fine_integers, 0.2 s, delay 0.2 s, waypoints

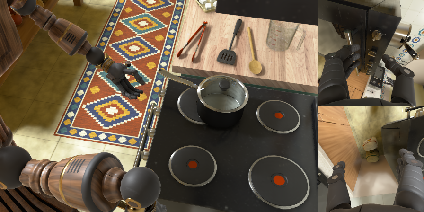R 699 -237 1115, 0 0 -100, 0 100 0, 126, tips 0 -75 145, 23 74 147, 0 74 147, -23 74 147. L 415 418 870, 94 -23 -27, 29 9 95, 54, tips 0 36 145, 23 -35 147, 0 -35 147, -23 -35 147. Camera 843 -547 1977, -22 62 -76, 94 34 1
69856,-23693,111464,10,-31412,12,12610,0,-7529,14510,2303,7361,14675,0,7361,14675,-2303,7361,14675,41477,41778,87022,14138,12993,8045,5367,0,3637,14485,2303,-3501,14663,0,-3501,14663,-2303,-3501,14663

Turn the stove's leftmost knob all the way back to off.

69893,-23664,111447,5,-31412,17,12610,0,-7528,14510,2303,7361,14675,0,7361,14675,-2303,7361,14675,42326,42060,86465,12495,13489,8834,5465,0,3761,14433,2303,-3540,14645,0,-3540,14645,-2303,-3540,14645
